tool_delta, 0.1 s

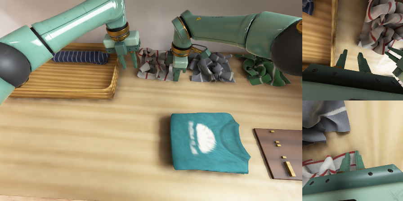R 104 444 442, 0 100 0, -9 0 -100, 16. L -82 381 441, 14 99 -1, 99 -14 -4, 33. Base. Head 3 54. Camera 1238, 0 81 58, 100 0 0

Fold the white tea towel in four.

R500500503499500500496 L501500500 B500500500
